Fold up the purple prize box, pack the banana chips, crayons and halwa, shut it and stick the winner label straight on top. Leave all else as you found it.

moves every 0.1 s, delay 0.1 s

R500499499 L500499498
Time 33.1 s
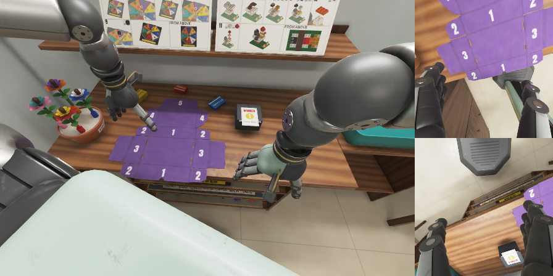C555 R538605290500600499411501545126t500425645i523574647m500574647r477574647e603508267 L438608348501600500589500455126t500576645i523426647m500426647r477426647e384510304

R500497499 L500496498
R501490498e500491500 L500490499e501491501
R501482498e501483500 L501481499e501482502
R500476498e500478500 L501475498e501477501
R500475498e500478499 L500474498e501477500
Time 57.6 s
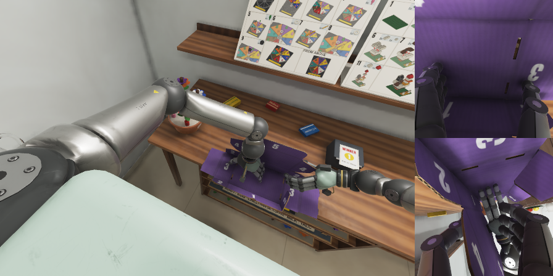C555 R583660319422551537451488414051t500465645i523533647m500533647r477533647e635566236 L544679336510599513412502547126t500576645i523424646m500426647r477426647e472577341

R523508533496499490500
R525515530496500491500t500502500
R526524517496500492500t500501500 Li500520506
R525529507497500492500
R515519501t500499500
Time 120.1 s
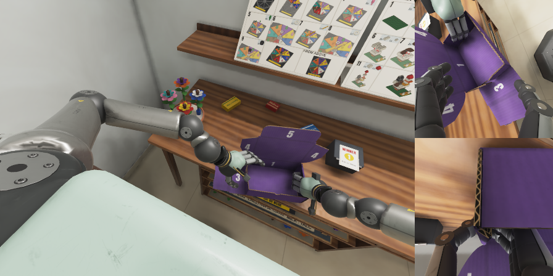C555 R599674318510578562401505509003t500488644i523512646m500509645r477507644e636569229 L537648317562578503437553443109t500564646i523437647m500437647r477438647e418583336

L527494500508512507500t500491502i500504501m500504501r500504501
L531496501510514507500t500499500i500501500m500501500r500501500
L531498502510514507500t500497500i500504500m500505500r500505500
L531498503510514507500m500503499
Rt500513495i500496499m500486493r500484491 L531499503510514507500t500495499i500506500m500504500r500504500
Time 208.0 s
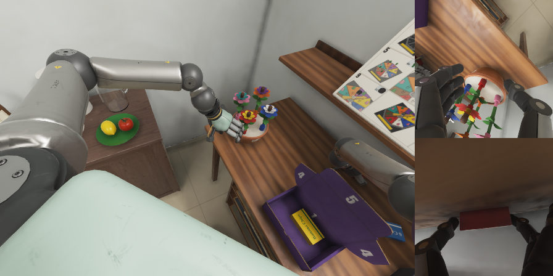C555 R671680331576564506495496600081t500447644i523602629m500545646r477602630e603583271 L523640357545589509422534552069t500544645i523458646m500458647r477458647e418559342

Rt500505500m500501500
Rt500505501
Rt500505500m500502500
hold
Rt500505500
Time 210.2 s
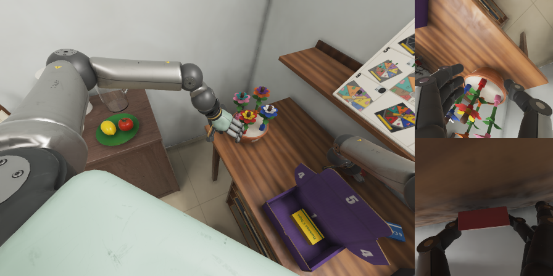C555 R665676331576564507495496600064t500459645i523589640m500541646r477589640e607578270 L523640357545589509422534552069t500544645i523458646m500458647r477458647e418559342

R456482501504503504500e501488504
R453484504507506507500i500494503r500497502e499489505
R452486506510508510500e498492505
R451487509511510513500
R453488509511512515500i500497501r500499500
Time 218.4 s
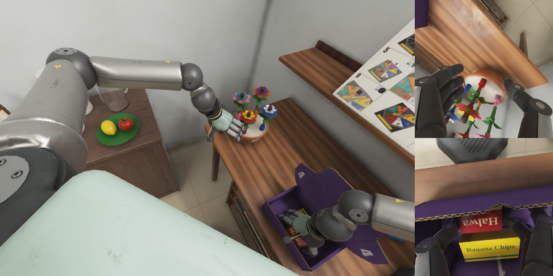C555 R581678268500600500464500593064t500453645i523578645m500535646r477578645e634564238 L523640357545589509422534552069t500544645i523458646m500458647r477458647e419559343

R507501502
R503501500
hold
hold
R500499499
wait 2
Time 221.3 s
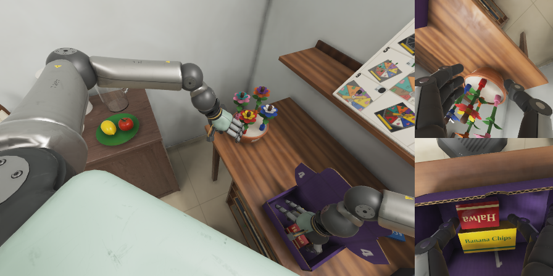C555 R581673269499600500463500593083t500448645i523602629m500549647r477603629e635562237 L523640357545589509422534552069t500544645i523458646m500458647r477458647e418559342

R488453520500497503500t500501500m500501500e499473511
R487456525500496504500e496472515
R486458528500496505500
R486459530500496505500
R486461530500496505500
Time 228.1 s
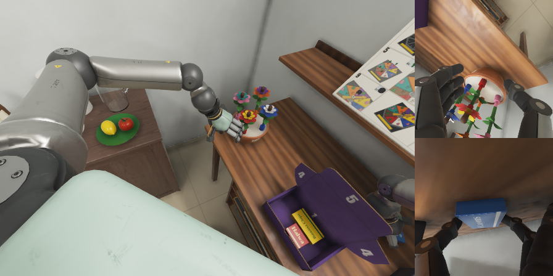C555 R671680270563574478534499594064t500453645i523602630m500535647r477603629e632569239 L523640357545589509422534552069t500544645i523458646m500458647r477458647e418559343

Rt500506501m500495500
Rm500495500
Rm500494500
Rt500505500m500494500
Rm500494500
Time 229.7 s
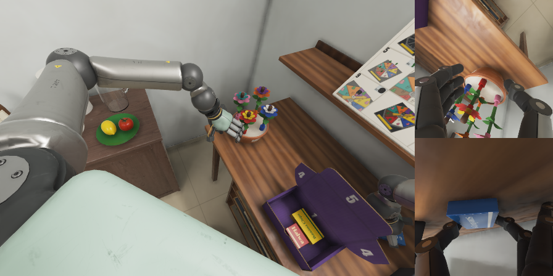C555 R671680270564574479534498594050t500455645i523595636m500523646r477590639e633569239 L523640357545589509422534552069t500544645i523458646m500458647r477458647e418559343

R492492503r500493504 L481502503503501494500
R483483507r500493504 L463505506506502488500
R473477513i500496503m500481494r500494503 L453507507508502484500
R467477519500500501500 L455506507508502485500
R469479528500498504500e492491522 L473504505505501491500
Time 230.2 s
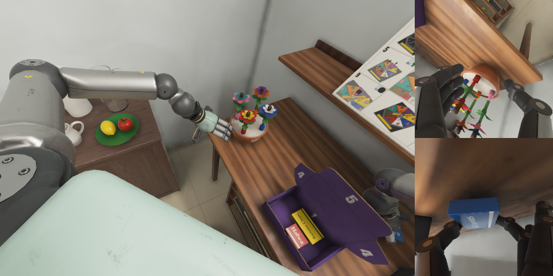C555 R664675274563575479534497594050t500456645i523589640m500524646r477581644e632567240 L510642360558580515428541556069t500544645i523458646m500458647r477457647e398561332

R473481534499495508500i500499500r500498501e491481526 L493501502
R476482537499493511500e492480522 L502500500
R476480537499492512500e493479518
R474478533499492512500i500497502e494478515
R472476533499490512500i500495503e494481513
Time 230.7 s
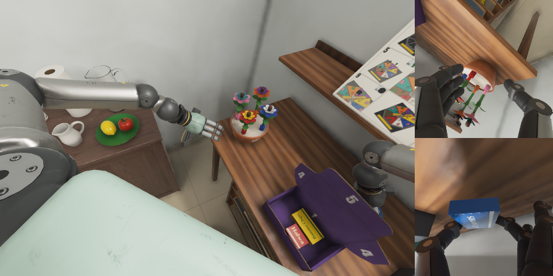C555 R649664292553583484525503597050t500456645i523587641m500524647r477578645e629558250 L504643362564575517432544559069t500544645i523458646m500458647r477457647e390561325

R471477532499489512500e495484510
R471477532500488511500i500498501e492480513 Le503501502
R471477529500487510500e491476513
R469475527499486509500i500499500
R467475524499486508500
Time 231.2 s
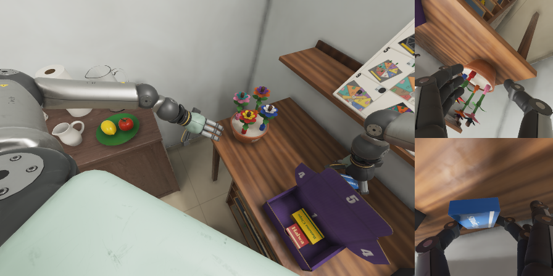C555 R634652310537593493502507600050t500456645i523583643m500524647r477577645e626546257 L504643362564575517432544559069t500544645i523458646m500458647r477457647e391561325

R466474522500485506500
R463474519500483504500i500497501e488479512
R461474515499482503500e483474516
R460473511498481501500i500496501e483475514
R459474508498481499500e483479513
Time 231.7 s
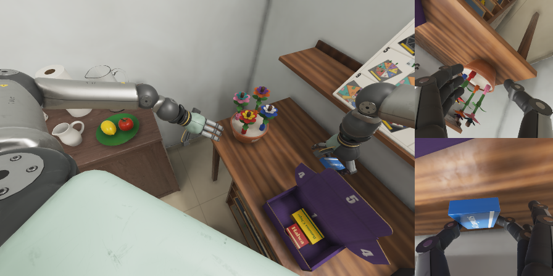C555 R614638322528596501471507595050t500457645i523580644m500524647r477577645e620535263 L504643362564575517432544559069t500544645i523458646m500458647r477457647e390561325

R458475505498481498500e478475515
R457476501498480497500e474471515
R457478497498480496500e470468514
R456479493497480496500e471472512
R456482488498480496500e476480509
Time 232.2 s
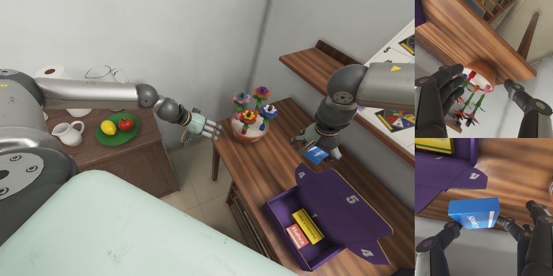C555 R591625325531595508439513578050t500457645i523577645m500524647r477577645e608520270 L504643362564575517432544559069t500544645i523458646m500458647r477457647e391561325

R456488483499480498500e483487506
R462499476501481502500e496494500
R470511470503483506500
R481524466506487512500e535522483
R492532466508492516500e550537472
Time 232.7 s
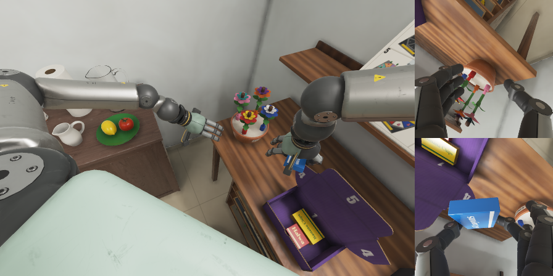C555 R570623316527594520415513551050t500457645i523577645m500524647r477577645e603514271 L504643362564575517432545559069t500544645i523458646m500458647r477457647e392562325

R502537468508496519500e558544457
R506537471507498519500
R505522482505499512500
R502507493
R499500499
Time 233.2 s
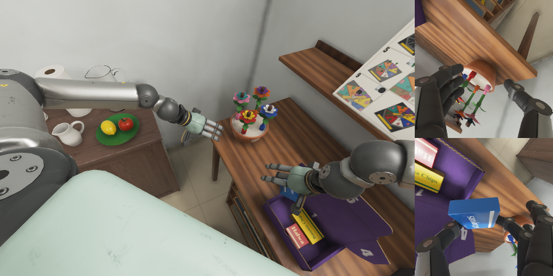C555 R567640302497594533412482543050t500457645i523577645m500524647r477577646e627534251 L504642362564575517432544559069t500544645i523458646m500458647r477457647e390561326

hold
hold
hold
R502499498 L502498498
R502499498 L502498498
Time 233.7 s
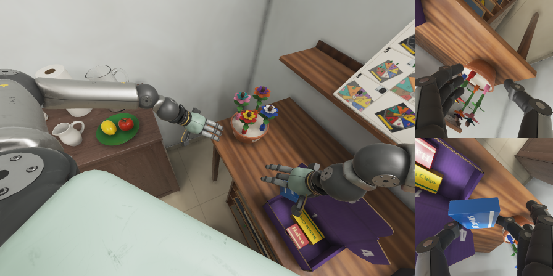C555 R568640301496594534412481543050t500457645i523577645m500524647r477577646e629534250 L504643362564575517432545559069t500544645i523458646m500458647r477457647e391561325

R501499498 L502499498
hold
L500499499
hold
B500500499
B498503492
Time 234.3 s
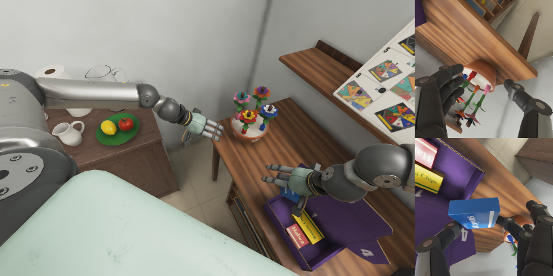C555 R568640301496594534412481543050t500457645i523577645m500524647r477577646e629534249 L505643361564575517432544559069t500544645i523458646m500458647r477457647e391562326

B495506480
B493510468
B491514456
B488518446
B486521437
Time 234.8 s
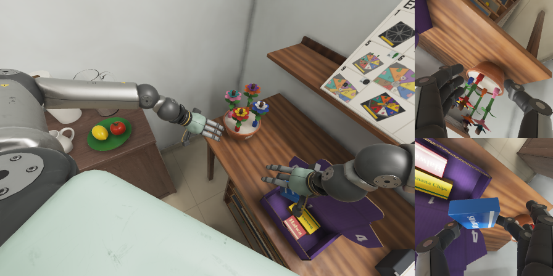C555 R568640301496594534412481543050t500457645i523577645m500524647r477577646e628534249 L504642361564575517432544559069t500544645i523458646m500458647r477457647e391561326

B486523432
B485524427
B484525424
B484525423
B485524425
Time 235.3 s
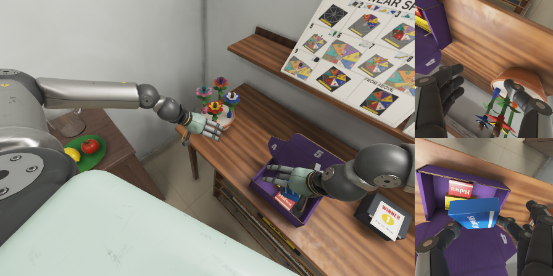C555 R568640301496594534412481543050t500457645i523577645m500524647r477577646e629534249 L505643362564575517432544559069t500544645i523458646m500458647r477457647e391562326

B486523430
B487521435
B488518443
B490515453
B492512463
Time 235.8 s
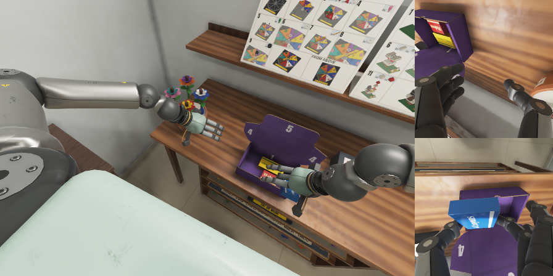C555 R568640301496594534412481543050t500457645i523577645m500524647r477577646e629534247 L505643362564575517432544559069t500544645i523458646m500458647r477457647e392562328

B494508475
B497504487
hold
hold
hold
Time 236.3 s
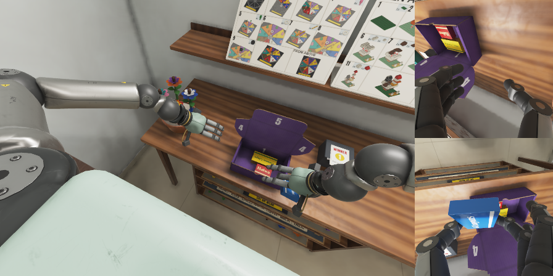C555 R568640301496594534412481543050t500457645i523577645m500524647r477577646e629534250 L505642362564575517432544559069t500544645i523458646m500458647r477457647e392562326

hold
hold
R497506516505502493500
R495515533509504486500
R493520540511505484500
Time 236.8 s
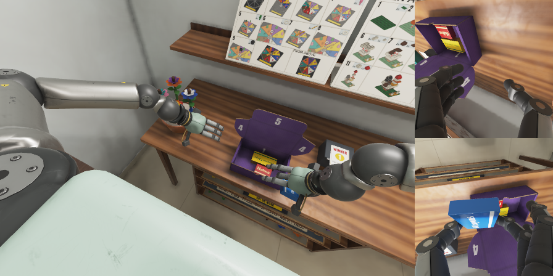C555 R568641304500593536411483543050t500457645i523577645m500524647r477577646e626535254 L504642362564575518432544559069t500544645i523458646m500458647r477457647e391562326

R492521540512505484500
R493522538512503486500e451522546
R495521537512501490500e462522532
R498521537511500493500e480530517
R500523535509499495500e492535506
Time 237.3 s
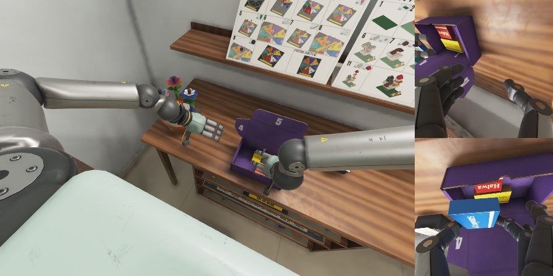C555 R566653328527579555412498547050t500457645i523577645m500524647r477577646e602548281 L505642361564575517432545559069t500544645i523458646m500458647r477457647e392561325

R503527527e499533499
R505528517503500499500e503531495
R504526509e503526495
R503522504e502519496
R502517501e502515496
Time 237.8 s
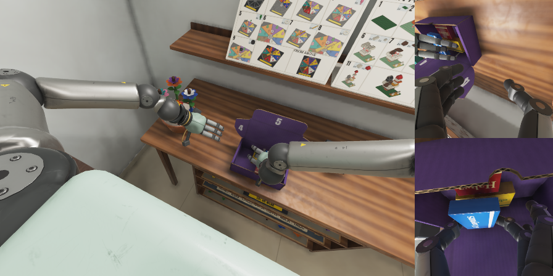C555 R566667339530574560412498547050t500457645i523577645m500524647r477577646e601561280 L505642361564575517432544559069t500544645i523458646m500458647r477457647e391561326

R501513499e502513496
R500506499e501507498
R501501499
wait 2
Rt500507499m500490497
Rt500499500m500499500
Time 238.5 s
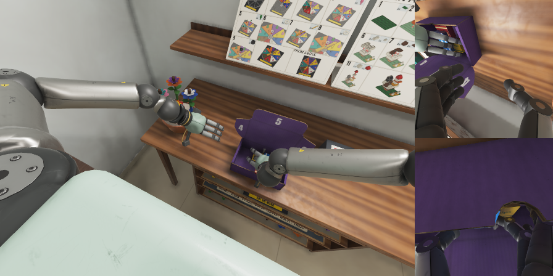C555 R567672340530574560412498547050t500457645i523577645m500524647r477577646e602567279 L505642361564575517432544559069t500544645i523458646m500458647r477457647e391561326

Rm500501500
Rt500499500
Rt500499500m500500499
Rt500499500i500502499m500501500r500502499
Rt500495500i500505498m500505500r500505498
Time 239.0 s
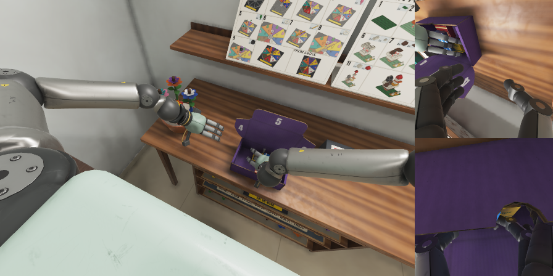C555 R567673340530574560412497547054t500455645i523577645m500527647r477577645e602567279 L505642361564575517432544559069t500544645i523458646m500458647r477457647e391561326

Rt500491500i500515493m500513500r500514492
Rt500493500i500515492m500515500r500515491
Rt500497500i500516490m500511500r500513491
Rt500501500i500511492r500513491
Rt500503500i500509493r500509493
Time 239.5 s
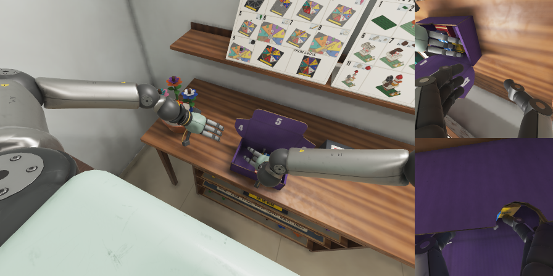C555 R567672340530574560412497547076t500448645i523595635m500541647r477593636e602567279 L505642361564575517432544559069t500544645i523458646m500458647r477457647e391561326

Rt500503500r500507494
Rt500503500i500503497
Rt500504500r500502498
R500492499r500502498
R500479498t500504500
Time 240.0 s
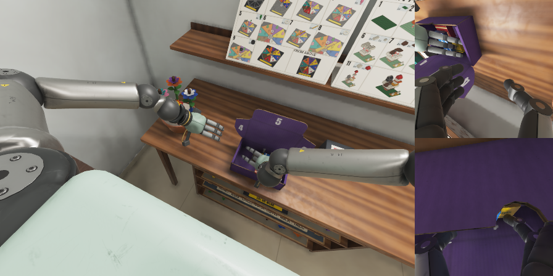C555 R567672340530574560412497546072t500452645i523602630m500542647r477598633e602566279 L505642361564575517432544559069t500544645i523458646m500458647r477457647e391561326

R501469496t500504500
R500465492r500502498e509484497
R499464486e507483498
R499463483e506484498
R500472485r500504497
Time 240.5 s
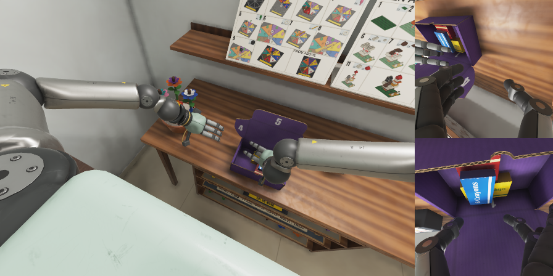C555 R567655336529574560411497546069t500455645i523602629m500542647r477595635e606560277 L505643361564575517432544559069t500544645i523458646m500458647r477457647e391561326

R500487492
hold
Rr500504496
Rr500504496
hold
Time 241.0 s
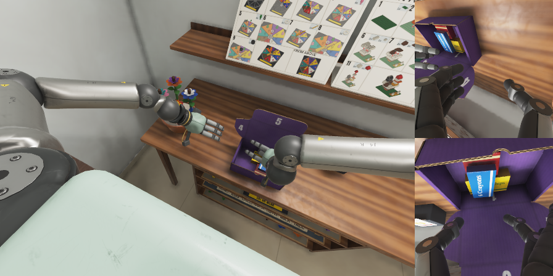C555 R567650333529574560412497547068t500456645i523602629m500542647r477599633e608557276 L505642361564575517432544559069t500544645i523458646m500458647r477457647e391561326

hold
R499499498
hold
R499500499
hold
hold
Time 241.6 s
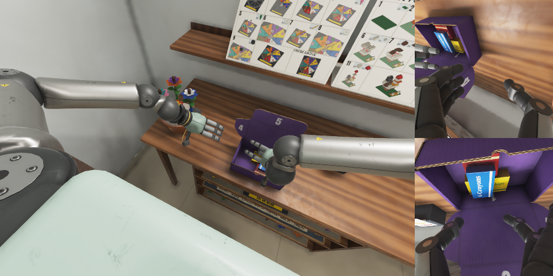C555 R566650333530574560412497547068t500456645i523602629m500542647r477598633e607557277 L505642361564575517432544559069t500544645i523458646m500458647r477457647e391561326

Rr500502498
Rt500496502i500496503m500505501r500499501
Rt500485503i500488509m500515502r500491506
Rt500476502i500478514m500524501r500483510
Rt500474499i500476514m500523500r500483510
Rt500481498r500484508
Ri500490505m500511498
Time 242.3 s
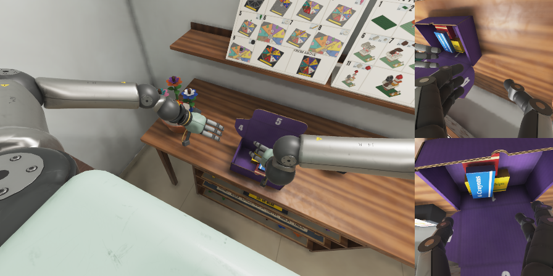C555 R566650333530574560412497547116t500432647i523580643m500566648r477582643e607557277 L505642361564575517432544559069t500544645i523458646m500458647r477457647e391561326

Rt500494498r500494502
Rt500497499
R503497498500498500500t500500499i500497500m500500499r500498500 L503497500501501500500t500498500i500502500m500502500r500502500
R518486495499490500500t500504500i500494500m500495500r500495500 L513487507506508501500t500495500i500505500m500505500r500505500
R534475492498482501500t500508500i500492500m500492500r500492500 L524476513510516503500
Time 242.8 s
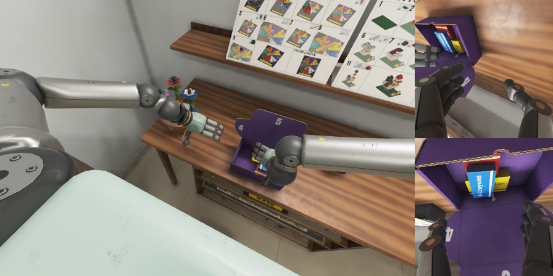C555 R567649333528574561410498544126t500426645i523572647m500573647r477573647e608556276 L506642362564575517433544561068t500544645i523458647m500458647r477458647e392561326

R541474491498478501500t500510500i500490500m500490500r500490500e556460431 L532475514512519504500t500495500i500505500m500505500r500505500
R540478492499477501500t500510500i500490500m500489500r500489500e544468433 L534481511512519503500t500495500i500505500m500505500r500505500
R539477496499475502500t500508500i500489500m500489500r500489500e537483429 L531479511512519503500t500495500
R539474501498474502500t500507500i500489500m500490500r500489500e530500430 L527470513513520505500t500494500i500503500m500503500r500503500
R541469506498473502500t500506500i500489500m500489500r500489500e520507443 L528473511513520506500t500499500i500501500m500501500r500501500
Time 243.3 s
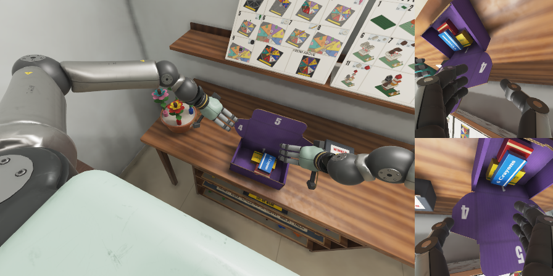C555 R587637330500577564400497504101t500438646i523557647m500557647r477557647e633540243 L521629369565576511458523588055t500537645i523465647m500465647r477465647e404559336

R540465510498473502500t500506499i500489500m500489500r500489500e509496465 L532490507511517505500t500497500i500502500m500502500r500502500
R531473514498475501500t500507499i500489500m500489500r500489500e501492492 L526504503508511504500t500499500i500501500m500501500r500501500
R518490518499477501500t500508499i500488500m500489500r500489500e496496514 L512503501504505502500t500499500
R506502515500483501500t500509500i500488500m500489500r500488500e496501518 Lt500501500
R500502506t500510500i500495500m500495500r500495500
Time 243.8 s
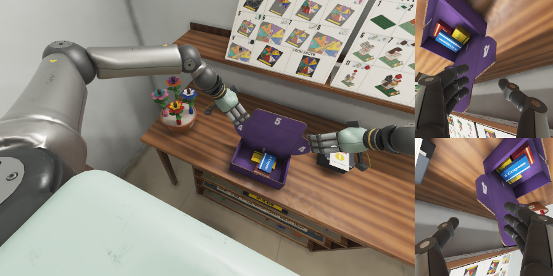C555 R602626338470578554409493459076t500447645i523541647m500541647r477541647e637539228 L533626372561579508478507597051t500535645i523466647m500466647r477466647e418555343

Rt500510500i500495500m500495500r500495500
Rt500510500m500496500r500497500
Rt500510500
R500500500t500502500i500498500r500498500
Rt500510499i500493499m500493499r500493499
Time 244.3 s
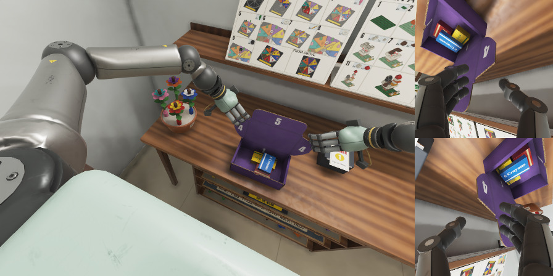C555 R603626338468578554410493456056t500461645i523534647m500534647r477535647e637540230 L533626372561579508478507597052t500536645i523466647m500466647r477466647e418555343

Rt500502500i500499500m500499500r500499500 L498500501
Rt500503500i500499500m500499500r500499500 L498500501
Rt500501500i500503500m500503500r500502500
hold
hold
R491512501499502500500r500501500 L506513495500498500500
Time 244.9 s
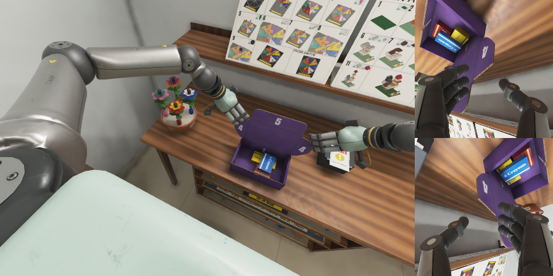C555 R602626338468578554410493456051t500464645i523533647m500533647r477533647e637540230 L533626373561579508478507597052t500536645i523466647m500466647r477466647e418555343

R483524504498504500500 L512525491499496501500
R481527504497506500500 L513526490498494502500
R483522504497508500500 L512520492498492503500
R487511501495512500500 L507510493497488505500
R492502499493515500500 L504502494496485506500e521495506
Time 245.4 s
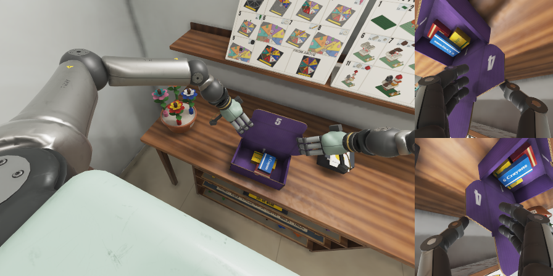C555 R596637340473580553407492465052t500465645i523534647m500534647r477533647e635545237 L538637369558581511469509595052t500536645i523466647m500466647r477466647e425561344

R494498498491516500500e492492519 L502497494495484506500e522493506
R494498498491516500500e491490519 L501498494494484507500
R494497499491516501500 L502498495493484506500t500499500
R494498497491516503500 L502498494493484505500t500499500
R493498497491516503500 L501497493493484505500
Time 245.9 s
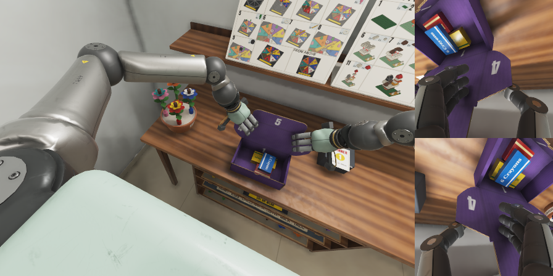C555 R593637340487588546401488495052t500465645i523534647m500534647r477534647e632541245 L539637367544588517442513581052t500536645i523466647m500466647r477466647e435558347

R493498496491515503500 L502497492492484505500
R492498496491515504500 L503497492491485504500
R491498497491516506500 L503498492490485504500t500498500
R490498498492516506500 L504498492490484503500
R488498499492515506500t500502499 L506498491490484503500t500497500
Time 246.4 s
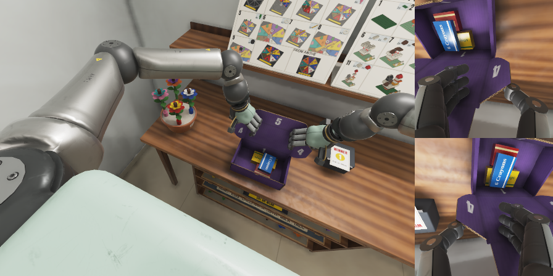C555 R589636338491594534405482526053t500463645i523534647m500534647r477533646e627540253 L540636363532594514421518558053t500537645i523466647m500466647r477467646e445557347

R486498500492515507500t500503499 L509498489490485502500
R484498502493515508500e489501516 L512498488490485501500r500498501
R480498504495512505500r500502501 L515498488494488500500
R479498505498507502500t500504500 L517498488498493500500t500496499
R493500500501500500500 L504499495500500500500r500497500
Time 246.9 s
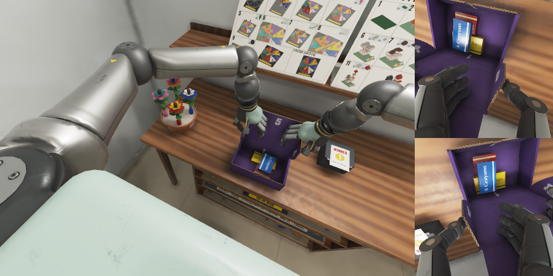C555 R581636339488596524419477553053t500463645i523534647m500534647r477533647e622541261 L546636358526596506408523530053t500537645i523466647m500466647r477468647e456558347

R510500494502495498500 L489499504502506499500
R516500493504491496500t500504500 L485500507506510499500r500499500
R513499495506488494500r500500499 L487500505508512499500r500501500
R510500496507487493500 L490500505509513499500
R509500497507488494500 L489499507509513498500
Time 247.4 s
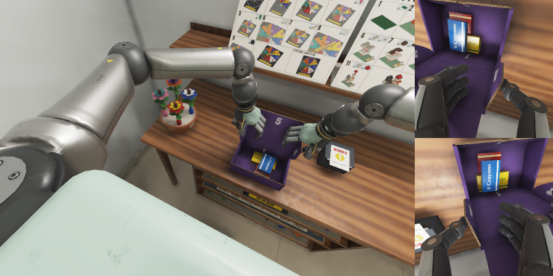C555 R585637338490596528412479542050t500466645i523534647m500534647r477534647e625540257 L542636359528596510412521543050t500534645i523466647m500466647r477465647e450558347

R506500497504492496500t500501500 L478492512510513497500e470494499
Rt500499500 L468485516508511497500t500501501e458491497
Rt500498500 L468483519505508497500e463492496
L476488516500503498500t500503501i500499500m500499500r500499500e477494497
Rt500498500e499499501 L488493511491493499500t500502500
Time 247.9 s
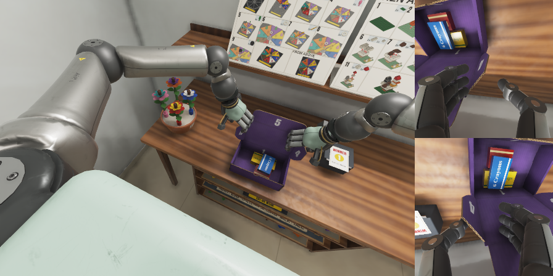C555 R588637337493594533406482530050t500466645i523534647m500534647r477534646e627541254 L531632367535592517425517563050t500534645i523466647m500466647r477466647e433555347

L498496507484485500500
L502499504480482501500t500502500i500499500m500499500
L501501503479481501500i500499500m500499500r500499500
L501500503480481500500
R499498499501500500500 L501499504481480500500i500499500m500499500r500499500e516498503
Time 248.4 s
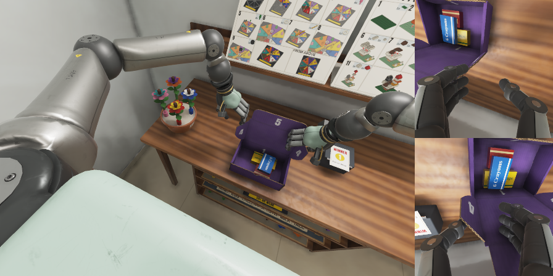C555 R588637337492594533406482530051t500465645i523534647m500534647r477534646e627539254 L528630371533594499412531536053t500536645i523465647m500465647r477465647e435554347

L502500504481481501500t500502500i500498500m500498500r500498500e518496501
L503500504480481501500e520498501
R500500499 L502501503480481501500i500498500m500498500e518500500
L502501503481481500500e516500502
L502501502481482500500t500502500r500498500
